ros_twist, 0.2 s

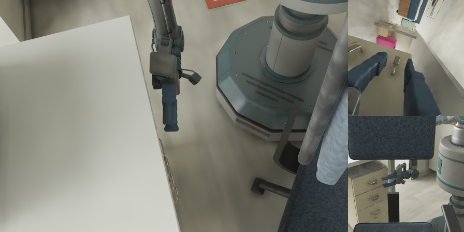R 546 -135 556, 85 53 0, -1 1 100, 44. Camera 825 144 1377, -32 -30 -90, -53 85 -10

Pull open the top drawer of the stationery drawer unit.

twist: {linear: {x: 0.151, y: 0.015, z: -0.032}, angular: {x: 0.00, y: 0.00, z: 0.00}}
gripper: {position: 0.044}
